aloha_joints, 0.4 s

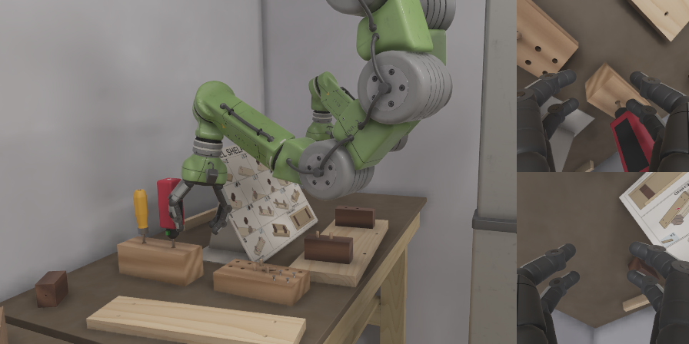R joints 40 -3 41 81 123 144 33, 421 -484 160, 11 -9 -99, 64 77 0, 58, tips 18 -37 147, 18 37 147, -18 37 147, -18 -37 146. L joints -15 -19 49 86 121 137 3, 466 125 140, 18 8 -98, 72 67 18, 58, tips 19 37 146, 18 -37 146, -18 -37 146, -18 37 147. Torso joints 785. Base. Camera -112 932 420, 46 -87 -17, -89 -46 -4
[-0.261, -0.323, 0.851, 1.501, 2.114, 2.388, 0.052, 0.46, 0.019, 0.037, 0.146, 0.018, -0.037, 0.146, -0.018, -0.037, 0.146, -0.018, 0.037, 0.147, 0.698, -0.050, 0.721, 1.405, 2.148, 2.511, 0.577, 0.46, 0.018, -0.037, 0.147, 0.018, 0.037, 0.147, -0.018, 0.037, 0.147, -0.018, -0.037, 0.146, 0.785, 0.000, 0.000, 0.000]

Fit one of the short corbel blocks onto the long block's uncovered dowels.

[-0.051, -0.052, 0.749, 1.252, 2.219, 2.249, -0.116, 0.46, 0.018, 0.036, 0.147, 0.018, -0.037, 0.146, -0.018, -0.037, 0.146, -0.018, 0.036, 0.147, 0.699, -0.052, 0.723, 1.406, 2.147, 2.511, 0.576, 0.46, 0.018, -0.036, 0.147, 0.018, 0.036, 0.146, -0.018, 0.037, 0.146, -0.018, -0.036, 0.147, 0.785, 0.000, 0.000, 0.000]
